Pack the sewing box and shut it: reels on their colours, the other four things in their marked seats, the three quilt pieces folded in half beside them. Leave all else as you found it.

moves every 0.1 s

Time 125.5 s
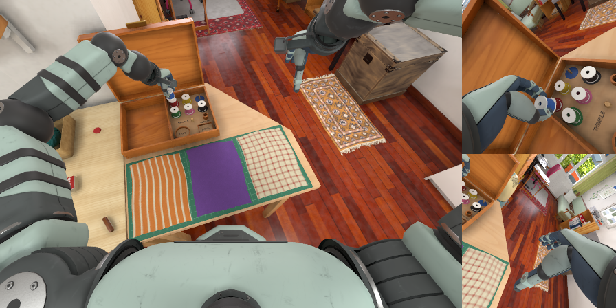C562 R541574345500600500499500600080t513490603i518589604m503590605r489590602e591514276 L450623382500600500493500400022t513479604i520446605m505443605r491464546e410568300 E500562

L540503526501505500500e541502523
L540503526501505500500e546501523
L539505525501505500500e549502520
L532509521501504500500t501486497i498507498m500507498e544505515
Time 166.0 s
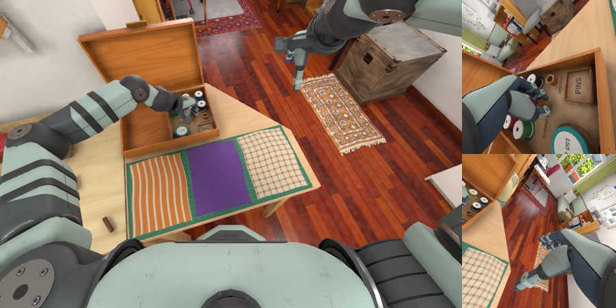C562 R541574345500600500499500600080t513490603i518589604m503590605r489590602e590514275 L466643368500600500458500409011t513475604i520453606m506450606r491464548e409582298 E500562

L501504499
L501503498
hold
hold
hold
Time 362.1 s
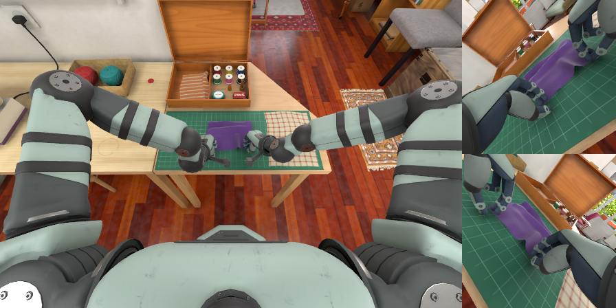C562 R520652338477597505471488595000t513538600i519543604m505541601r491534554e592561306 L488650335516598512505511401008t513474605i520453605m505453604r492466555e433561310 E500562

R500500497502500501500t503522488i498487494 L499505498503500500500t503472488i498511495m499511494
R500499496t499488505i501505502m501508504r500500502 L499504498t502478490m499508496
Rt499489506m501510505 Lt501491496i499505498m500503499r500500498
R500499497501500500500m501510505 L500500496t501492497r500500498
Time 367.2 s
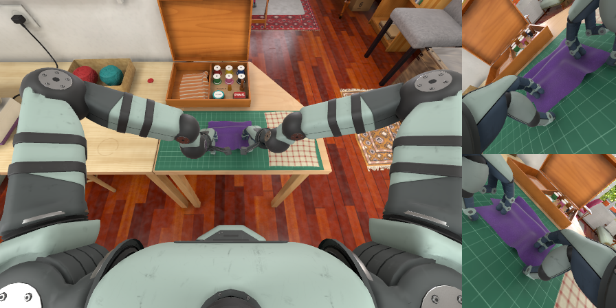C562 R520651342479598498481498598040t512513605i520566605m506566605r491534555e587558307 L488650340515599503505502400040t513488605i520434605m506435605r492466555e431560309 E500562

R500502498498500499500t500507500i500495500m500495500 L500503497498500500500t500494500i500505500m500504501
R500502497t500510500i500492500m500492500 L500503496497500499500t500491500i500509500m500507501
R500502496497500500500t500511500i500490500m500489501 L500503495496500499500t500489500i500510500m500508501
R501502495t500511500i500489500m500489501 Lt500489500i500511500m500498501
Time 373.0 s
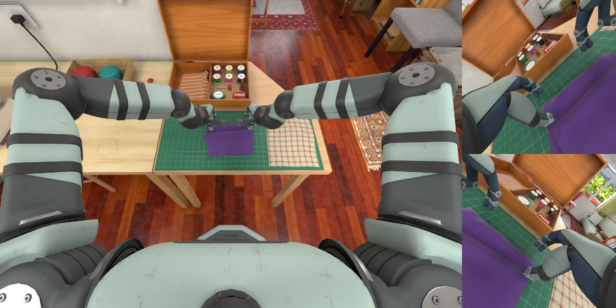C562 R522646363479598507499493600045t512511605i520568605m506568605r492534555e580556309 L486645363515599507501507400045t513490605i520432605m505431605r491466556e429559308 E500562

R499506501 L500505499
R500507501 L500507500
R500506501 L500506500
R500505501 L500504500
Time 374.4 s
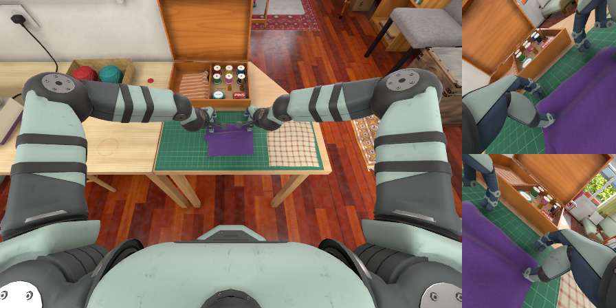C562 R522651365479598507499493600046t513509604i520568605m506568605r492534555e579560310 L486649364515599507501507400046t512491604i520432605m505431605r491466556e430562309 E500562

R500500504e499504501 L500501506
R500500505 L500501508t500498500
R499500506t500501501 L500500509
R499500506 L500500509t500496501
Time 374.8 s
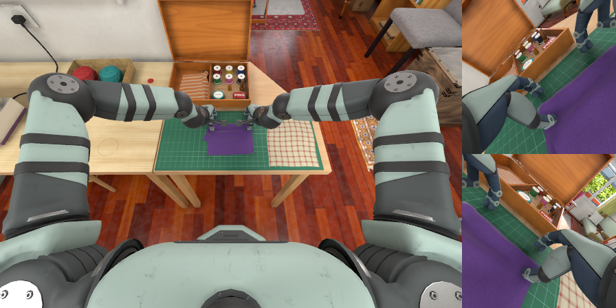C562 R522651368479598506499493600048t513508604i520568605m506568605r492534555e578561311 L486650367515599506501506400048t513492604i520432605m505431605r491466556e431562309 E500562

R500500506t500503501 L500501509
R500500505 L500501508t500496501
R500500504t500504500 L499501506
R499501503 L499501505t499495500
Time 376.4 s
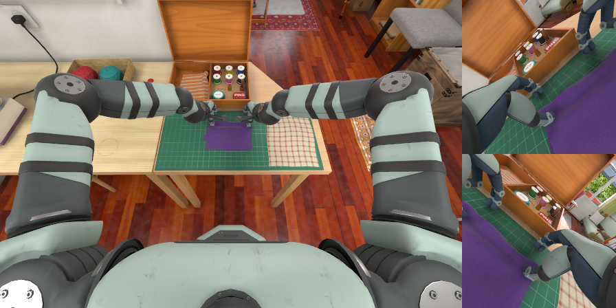C562 R522651370479598506499494600041t513512604i520566605m506566605r492534555e577562311 L486650372515599506501506400041t513487604i520434605m505433605r491466556e433563310 E500562

R500501498497500500500t500511500i500490500m500490500 L499502498497500500500t500489500i500510500m500510500
R500501498497500500500t500511500i500489500m500489500 L499502498497500500500t500489500i500511500m500511500
R500501498t500510500i500489500m500489500 Lt500489500i500511500m500511500
R500500498t499510500i500495500m500495500 L500501498t500489500i500505500m500505500
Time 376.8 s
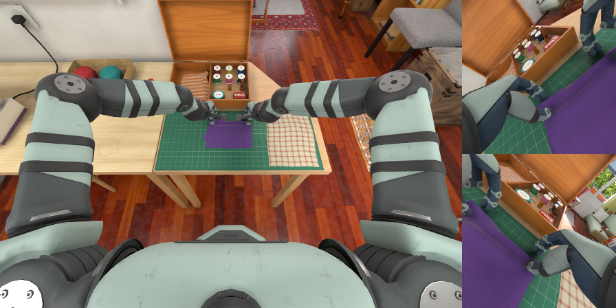C562 R521651370479598502499498600017t513524605i520553606m506555605r492534555e577561311 L486650371516599502501502400018t513477605i520447605m505444606r491466556e433563310 E500562

R500501496t499503500i499495500m500495500 L500502495t500497500i500505500m500506500
R500501496t500504500m500495500 L500502494t500496500m500506500
R500501496t500505498i499496499m499496499 L500502495t500495498i500503499m500504498
R500501496t501514495i499492497m499492497r500500498 L500502495t501485495i499507497m499508496r500500498
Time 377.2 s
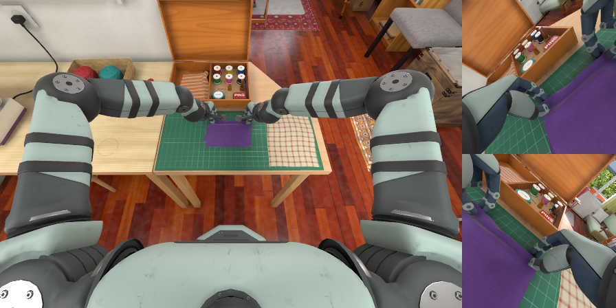C562 R521651369479598502499498600007t513530604i519548605m506551606r492534555e577561311 L486650370516599503501503400008t513470604i520452605m506448606r491466556e433563310 E500562

R501501496t502521491i498488496m499488495 Lt502478490i498511495m499512494
R501500496t502519491i498490496m499490495r500500497 L500500497t502480491m499510496r500500497
R500499496t501511496i499494498m500495498 L500499496t502485494i498508498m500506498
Rt500503499i500498499m500498499r500500498 Lt501493497i499504499m500501500r500500498
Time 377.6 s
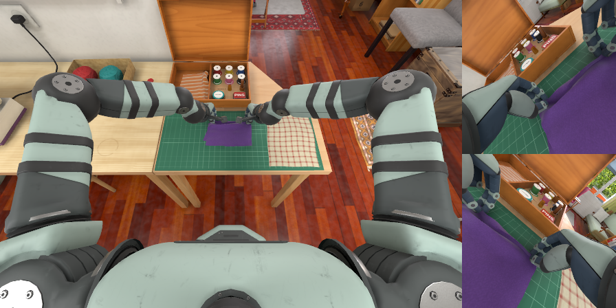C562 R522651367479598501499498600000t513536602i519545605m505546604r492534552e578561310 L486650369516599502501502400000t513463602i520454604m505455603r491466553e433562309 E500562

R500500498t500501500r500500498 Lt500496499m500500501r500500498
Rt499500500i500498499m500500501r500500498 Li500504499r500500498
Rt500499501i500498500r500501498 Lt500499500i500502500m500499501r500500498
Lt500501500m500498501r500499498
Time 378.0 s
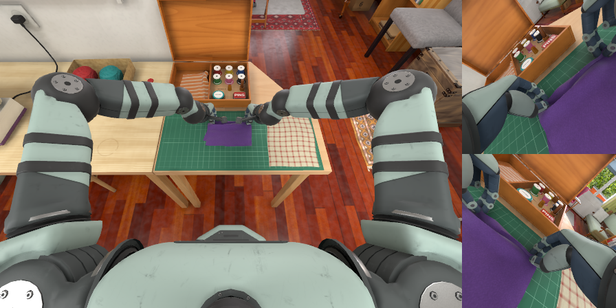C562 R522651367479598502499498600000t513534603i520545605m505546604r492534550e578561310 L486650369516599502501502400000t513464603i520454605m505454604r491466550e432562310 E500562

Rr500501500 L500500499m500499501
Rt500501500 Lr500499500
Rt500502499i500498499m500499499r500500501 Lt500498499
Rt501508497i499495498m500496498 Lt500494499i499503499m500501500
Rt501514494i498492497m500493497 Lt501491497i499505498m500503499r500499499
Rt502516493i498491497m499492497r499501498 Lt501489496i499506498m500504498r500499498
Rm499493497 Lt501487494i499508497m500505497
Lt501485494i498509497m500506497
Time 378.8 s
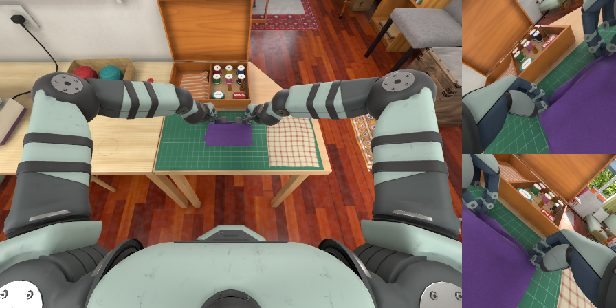C562 R522651367479598501499498600000t513536603i520544605m504544604r491536548e578561310 L486650369516599502501502400000t513464603i520455605m505455604r491464548e433562309 E500562

Rt502516493r500501498 Lt502485493r500500499
hold
Rm500493497 Li498509496m499507497
Ri497491496
Lt502485493
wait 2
R500498499 L500498499t501486494
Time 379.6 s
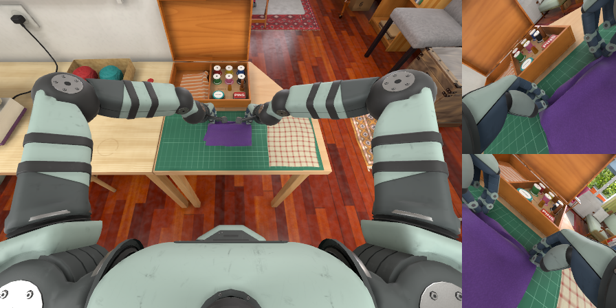C562 R522651367479598501499498600000t513536603i520544605m505544604r491537547e578561310 L486650369516599502501502400000t513463603i521455605m504456604r491464547e433562309 E500562

R500497499t501515494m500494497 L500497499m500505497
R500494499t501514494i498492497 L500494498t501489495i498507497m500504498
R500492498t501509497i498494498m500496498 L500492498t500494498i498504498m500501499
R500490497t500505498i499496498m500498499 L500490497t500496499i498503499m501500500
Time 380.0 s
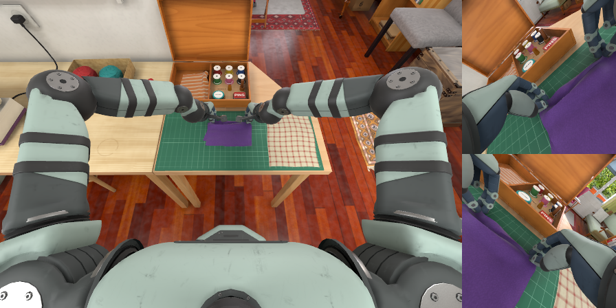C562 R522649367479598501499498600000t513536603i520544605m505544604r491537547e578559310 L486648368516599502501502400000t513463603i520455605m505456604r491464547e432561309 E500562

R500489496 L500490496
R500488495 L500489495i499504499m500501500e496497498
R500489495 L500489495
R500493497i498496499 L499492497
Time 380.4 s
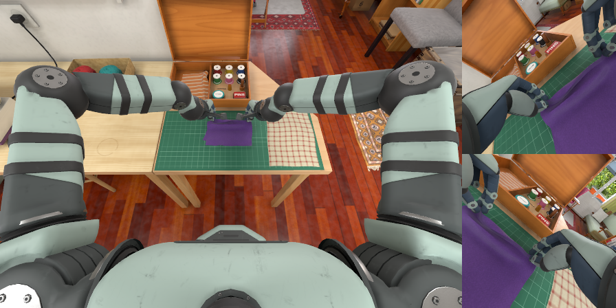C562 R522644365479598502499498600000t513536603i521544605m505544604r491537547e579556309 L486643367516599502501502400000t513464603i520454605m505455604r491464547e430558308 E500562

Rr500499501
hold
R500500499 L500500499
hold
hold
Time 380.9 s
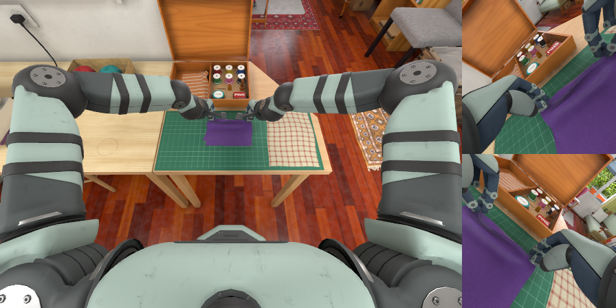C562 R522644365479598501499498600000t513535603i520544606m505544604r491536548e579555309 L486643367516599502501502400000t513464603i520454605m505455604r491464547e430558308 E500562

R500490492 L500490492
R500480486 L500481485
R501476484 L500476483
R501477484 L499477483
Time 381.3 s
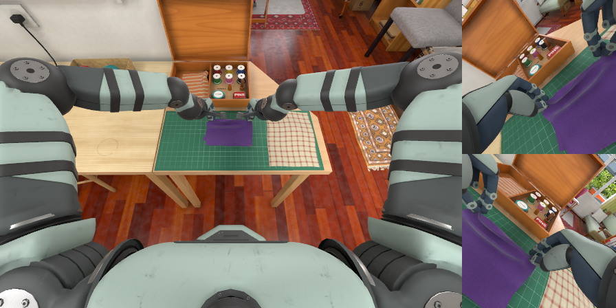C562 R522637361479598502499498600000t513535603i520544606m505544604r491536548e582550307 L486636362516599502501502400000t513464603i520454605m505455604r491464547e428553306 E500562

R500478485 L499478484
R500478485 L500478484
R500478484e506487493 L500478483
R501477483e505488493 L500477481
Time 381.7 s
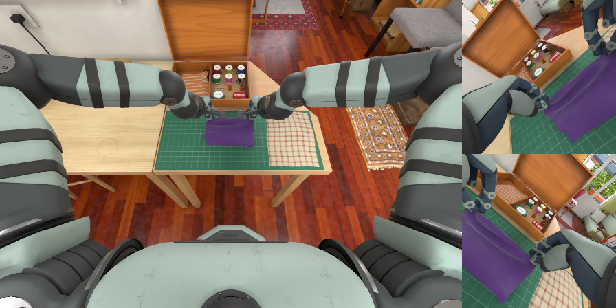C562 R522628355479598502499498600000t513535603i520544606m505544604r491536548e584544303 L486627355516599503501502400000t513464603i520454605m505455604r491464547e426546303 E500562

R501478482e504486492 L500477481
R500478483e503486492 L500478482
R500479486 L500479485e496489493
R500480488 L500480488e496490493
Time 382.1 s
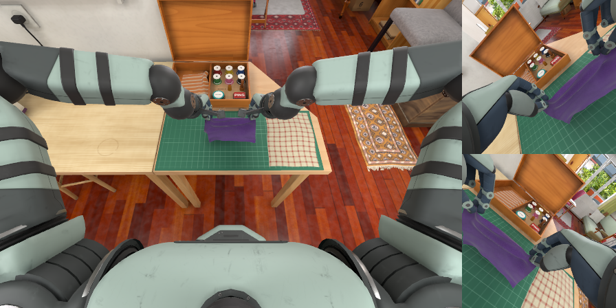C562 R522619348479598502499498600000t513535603i520544606m505544604r491536548e586538300 L486618348516599503501503400000t513464603i520454605m505455604r491464547e424540300 E500562

R500482491 L500482490e498491494
R500482493 L500482493
R500484494499500499500 L500484494
R500485495 L500485495
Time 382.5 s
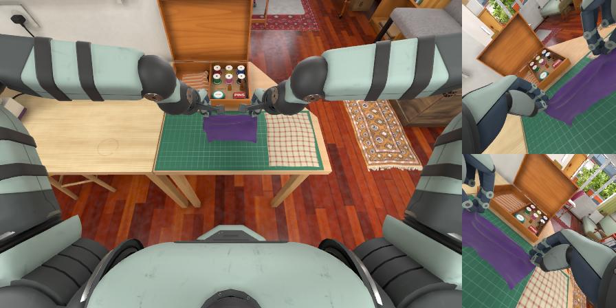C562 R522611345479598501499499600000t513535603i520544606m505544604r491536548e587533296 L486611345516599502501502400000t513464603i520454605m505455604r491464547e423535297 E500562

R500486496 L500486496
R500487497 L500488497
R500492499 L500492498
R500497499
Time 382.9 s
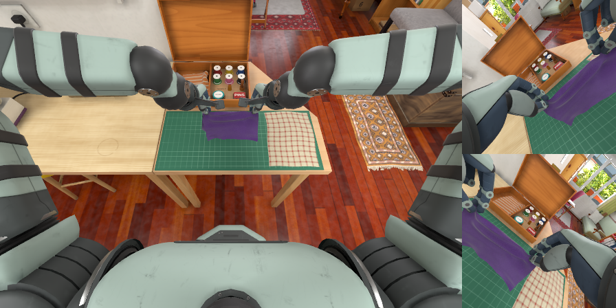C562 R522607344479598501499499600000t513535603i520544606m505544604r491536548e587530294 L486606344516599502501502400000t513464603i520454605m505455604r491464547e422532295 E500562

hold
hold
hold
hold
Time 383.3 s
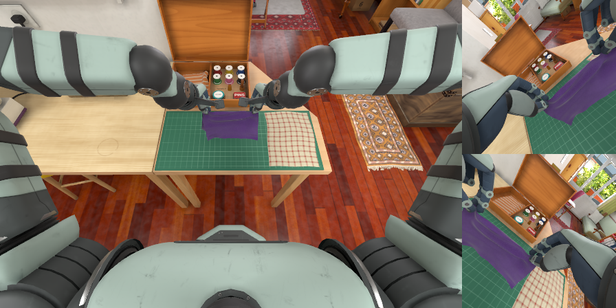C562 R522607344480598501499499600000t513535603i520544606m505544604r491536548e587530294 L486606344516599502501502400000t513464603i520454605m505455604r491464547e422532295 E500562

hold
hold
B502499503
B506498513
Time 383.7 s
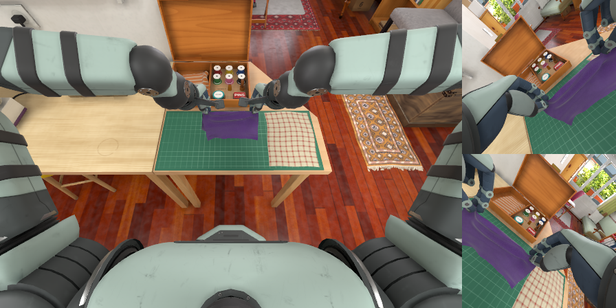C562 R522606344480598501499499600000t513535603i520544606m505544604r491536548e587530295 L486606344516599502501502400000t513464603i520454605m505455604r491464547e423532295 E500562

B513495528
B520493542
B527491554
B531490563
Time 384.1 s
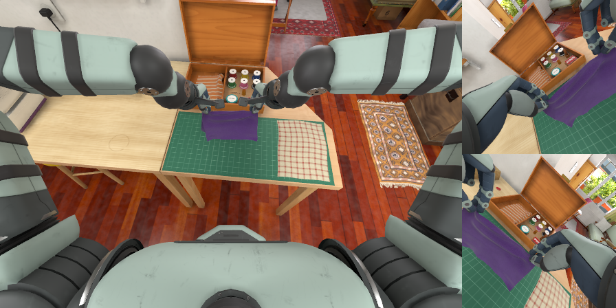C562 R522607345479598501499499600000t513535603i520544606m505544604r491536548e587530295 L486606345516599502501502400000t513464603i520454605m505455604r491464547e422533296 E500562

B534489570
B535489573
L499498498500500500500 B536489573
L499499498 B534489570
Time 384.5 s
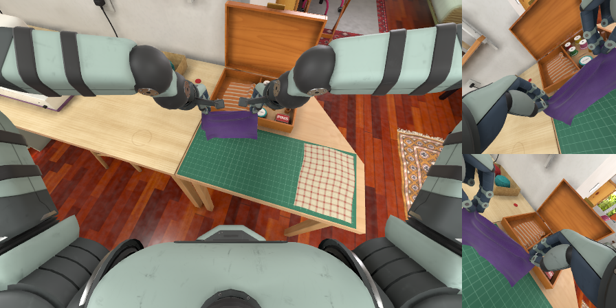C562 R522607344480598501499499600000t513535603i520544606m505544604r491536548e587530294 L486606344516599502501502400000t513464603i520454605m505455604r491464547e422532295 E500562

B531490564
B526491554
B520493542
B514495529
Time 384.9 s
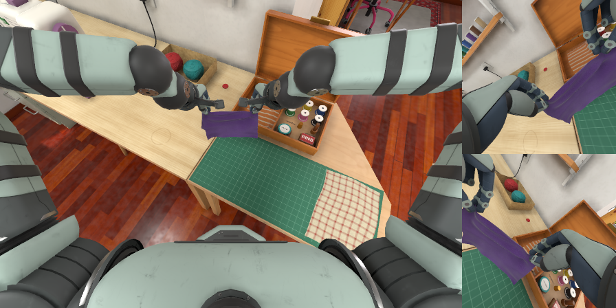C562 R522607344480598500499499600000t513535603i520544606m505544604r491536548e587529293 L486606343516599502501502400000t513464603i520454605m505455604r491464547e422532294 E500562

B507498515
hold
hold
hold
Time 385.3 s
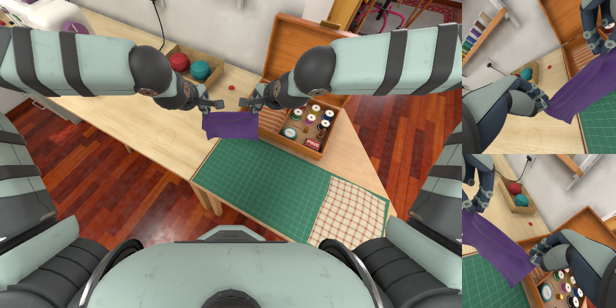C562 R522606344480598501499499600000t513535603i520544606m505544604r491536548e587529294 L486606343516599502501502400000t513464603i520454605m505455604r491464547e423532294 E500562

hold
hold
hold
hold
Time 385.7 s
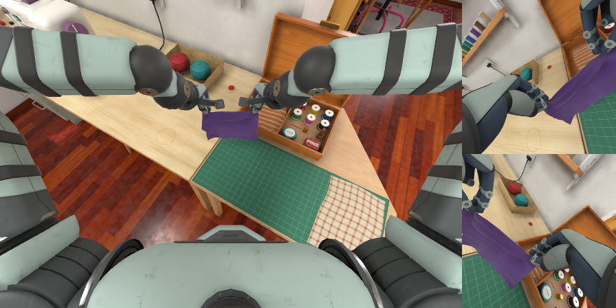C562 R522607344480598501499499600000t513535603i520544606m505544604r491536548e587530294 L486606344516599502501502400000t513464603i520454605m505455604r491464547e422532295 E500562

hold
hold
hold
hold
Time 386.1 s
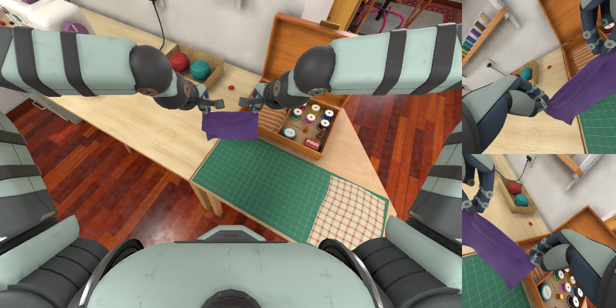C562 R522607344480598501499499600000t513535603i520544606m505544604r491536548e587530294 L486606344516599502501502400000t513464603i520454605m505455604r491464547e423532295 E500562

hold
hold
hold
hold
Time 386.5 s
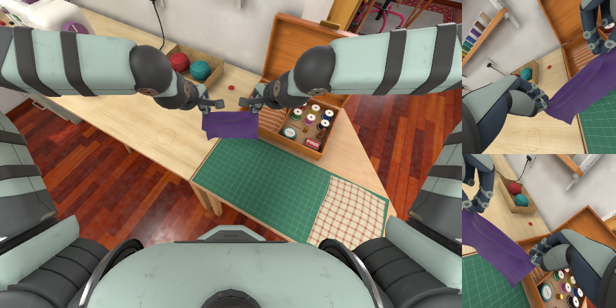C562 R522607344480598501499499600000t513535603i520544606m505544604r491536548e587530294 L486606344516599502501502400000t513464603i520454605m505455604r491464547e423532295 E500562

hold
hold
hold
hold
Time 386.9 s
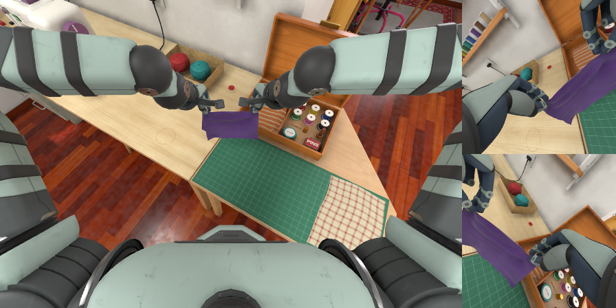C562 R522607344480598501499499600000t513535603i520544606m505544604r491536548e587530294 L486606344516599502501502400000t513464603i520454605m505455604r491464547e423532295 E500562

hold
R502499503501498500500 L502499501500499500500
R505499508501496499500 L505499502501498499500
R508500514502495499500 L508499504501496499500
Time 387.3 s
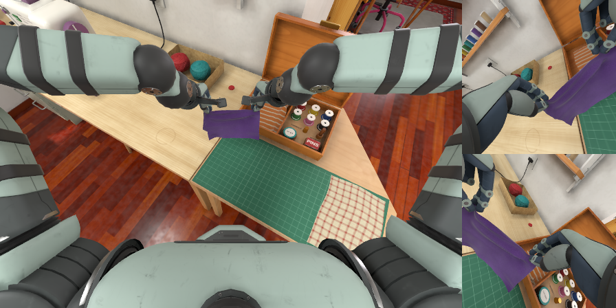C562 R523607347480598501495498600000t513535603i520544606m505544604r491536548e589530294 L487606345517599503503503400000t513464603i520454605m505455604r491464547e424532295 E500562

R508499518503493499500 L510499506501495498500
R510499521503491499500 L512499507501494498500
R510499522503491499500 L513499508502494498500
R510499523504491499500 L514499508502493498500
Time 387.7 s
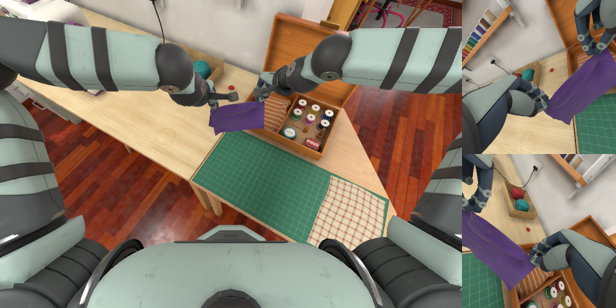C562 R527607357482598503482494598000t513535603i520544606m505544604r491536548e593534294 L492606349519598506512504401000t513464603i520454605m505455604r491464547e430532298 E500562

R510499524504490499500 L514499509502493497500
R510498523504490499500 L514498509502493497500
R510498523504490499500 L514498509502493498500
R509499523504490499500 L515499508501494498500
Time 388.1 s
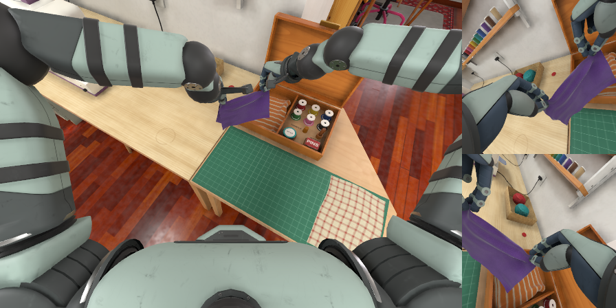C562 R532606368483598506468489594000t513535603i520544606m505544604r491536548e596538295 L499605353522597511523506403000t513464603i520454605m505455604r491464547e439532300 E500562

R509499523504490498500 L515499508501494497500
R508499522503490498500 L515499509502493497500
R507499522503491499500 L515498510502493498500
R507499522504491499500 L516498510502493498500
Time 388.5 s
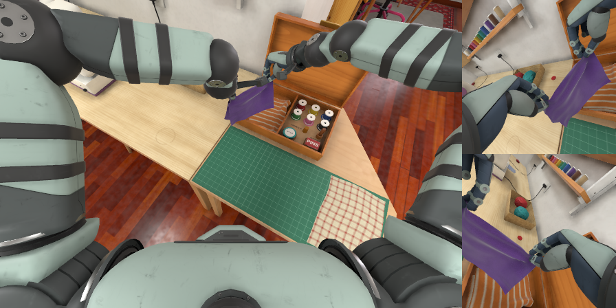C562 R536606378484598508454485588000t513535603i520544606m505544604r491536548e595541297 L506605358524596515533506406000t513464603i520454605m505455604r491464547e448533302 E500562

R507498522504490499500 L516499509502493497500
R507499522504490498500 L516499509502494497500
R506499522504490498500 L516499510502494498500
R506499521504490499500t501507498i499495498m500497499 L516498511502493498500
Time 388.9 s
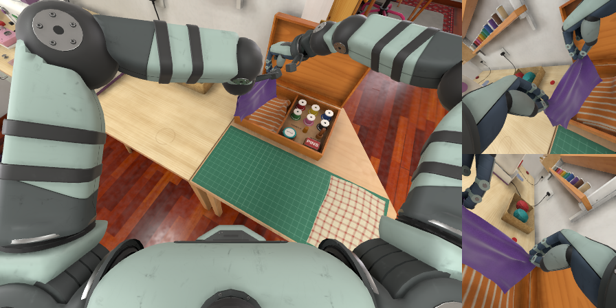C562 R539606388485598511441482579000t513535603i520544606m505544604r491536548e591544301 L513605363526595520542507410000t513464604i520454605m505455604r491464547e458535303 E500562

R506499521504491499500t501505498m500498499r500501499 L517498510502493497500
R506499520503491498500t501506498 L517499510501494497500
R505499519503491498500t501508498i499494498m500497499 L516499510501494498500
R503498517503493499500t501506498i499495498 L513498509502494498500
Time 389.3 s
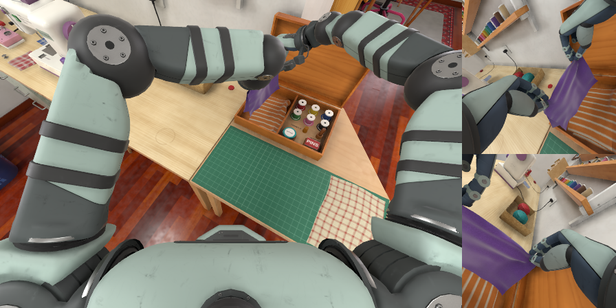C562 R542606397485598514430480569000t513536604i520544606m505545605r491537547e584549305 L521604368527593524551507414000t513464604i520454605m505455604r491464547e469538303 E500562

R503499513503494499500t501508498 L511498507502496498500
R502499508502495499500t500506498 L508499505501497499500
R501499505502497499500t500505498m500497499 L506499503501498499500
R500498502501498500500
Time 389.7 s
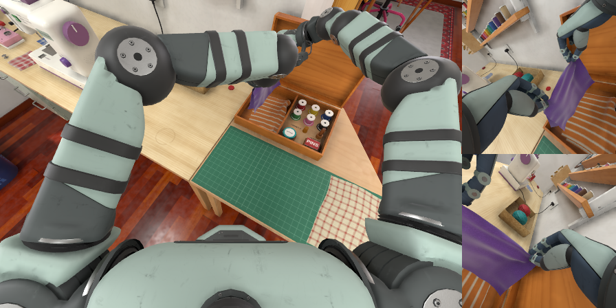C562 R543606401485598515426479564000t513535604i520544605m505545605r491537547e579554308 L524604370528592526555507417000t513464604i520454605m505455604r491464547e475540302 E500562

hold
Rt500506498r500499501
hold
hold
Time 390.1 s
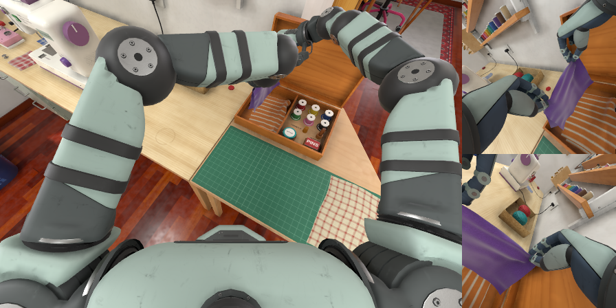C562 R543606401485598515426479563000t513535604i520544605m505544605r491536548e578554309 L524604370528592526555508417000t513464604i520454605m505455604r491464547e475540302 E500562

hold
hold
hold
R498498497 L498499499
